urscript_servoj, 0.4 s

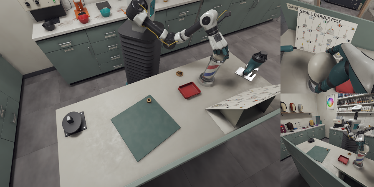R joints 53 -6 90 -19 -99 49, 636 -220 282, 31 28 -91, 67 -74 0, 96, tips 15 -10 123, 24 102 126, 6 104 125, -10 40 66, -22 39 59. Torso joints 370. Base. Camera 503 -1049 841, -28 50 -82, 90 44 -4
servoj([0.9176, -0.1065, 1.5705, -0.3375, -1.7286, 0.8608])
rq_move(0)
set_thumb([0.015, -0.010, 0.123])
set_index([0.024, 0.102, 0.126])
set_middle([0.006, 0.104, 0.125])
set_ring([-0.010, 0.040, 0.066])
set_little([-0.022, 0.039, 0.059])
set_torso([0.370])
set_base([0.000, 0.000, 0.0000])

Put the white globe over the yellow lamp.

servoj([1.0356, -0.0467, 1.6057, -0.2817, -1.8705, 0.8303])
set_thumb([0.015, -0.010, 0.124])
set_index([0.024, 0.104, 0.126])
set_middle([0.006, 0.105, 0.125])
set_little([-0.021, 0.039, 0.059])
set_base([0.000, 0.000, 0.0001])
